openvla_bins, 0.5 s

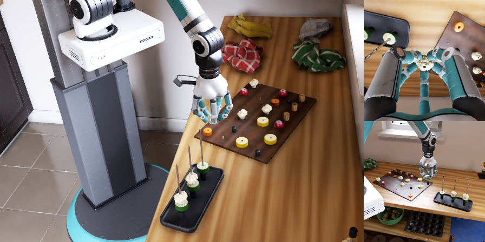R 93 -15 1370, 9 80 59, 91 -30 27, 30, tips 0 -23 146, 21 -7 146, 14 19 146, -13 18 146, -21 -7 146. Base. Camera 1797, -8 -80 -59

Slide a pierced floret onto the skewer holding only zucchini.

100 128 49 128 128 128 24 128 128 128 128 128 128 128 128 128 128 128 128 128 128 128 128 128 128
